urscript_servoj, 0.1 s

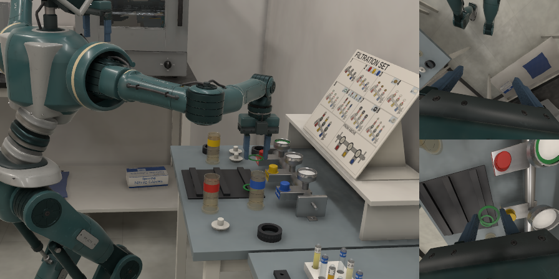R joints 76 83 -78 99 -92 88 -36, 402 -471 855, 0 0 -100, 79 -61 0, 46. L joints 144 49 -103 116 -46 101 -113, 308 185 1120, 0 0 -100, 0 100 0, 110. Torso joints 307. Base. Camera -724 -1324 1391, 69 64 -33, 69 -72 5
servoj([1.3271, 1.4414, -1.3617, 1.7238, -1.6085, 1.5437, -0.6314]) # right
rq_move(147) # right
servoj([2.5150, 0.8473, -1.7914, 2.0171, -0.8006, 1.7593, -1.9672]) # left
rq_move(0) # left
set_torso([0.307])
set_base([0.000, 0.000, 0.0000])

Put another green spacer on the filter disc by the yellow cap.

servoj([1.3870, 1.3790, -1.3105, 1.5522, -1.6092, 1.6522, -0.7451]) # right
rq_move(152) # right
set_base([0.000, 0.000, -0.0002])
